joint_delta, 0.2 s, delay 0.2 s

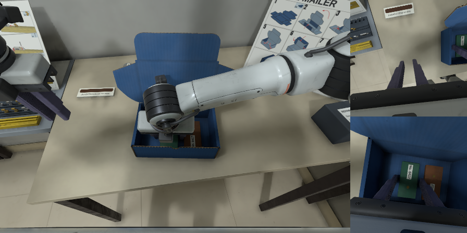R joints 86 9 -104 105 -116 81 103, 418 19 819, 31 -1 -95, -2 -100 0, 69. L joints 87 68 -75 125 -90 97 58, 394 285 963, 13 0 -99, 3 -100 0, 26. Torso joints 337. Base. Head 0 54. Camera 143 0 1297, 59 0 -81, 0 -100 0

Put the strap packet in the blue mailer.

R515503516510518514498500 B500500500
